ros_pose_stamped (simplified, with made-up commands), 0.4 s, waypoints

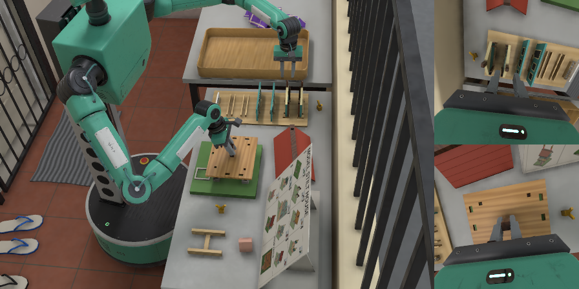R 552 -94 123, 35 6 -93, 19 -98 0, 16. L 659 297 196, 2 -11 -99, -98 -21 0, 30. Base. Camera 1069 -1310 1595, -29 61 -74, 94 34 -8
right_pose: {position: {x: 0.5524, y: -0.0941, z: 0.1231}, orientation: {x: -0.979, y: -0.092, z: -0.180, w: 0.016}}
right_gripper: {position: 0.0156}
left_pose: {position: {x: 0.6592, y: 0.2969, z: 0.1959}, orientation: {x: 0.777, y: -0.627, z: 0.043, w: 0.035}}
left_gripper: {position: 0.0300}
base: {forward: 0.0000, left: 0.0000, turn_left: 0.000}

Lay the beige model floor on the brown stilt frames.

right_pose: {position: {x: 0.5518, y: -0.0952, z: 0.1127}, orientation: {x: -0.979, y: -0.094, z: -0.180, w: 0.017}}
right_gripper: {position: 0.0000}
base: {forward: -0.0001, left: 0.0001, turn_left: 0.000}
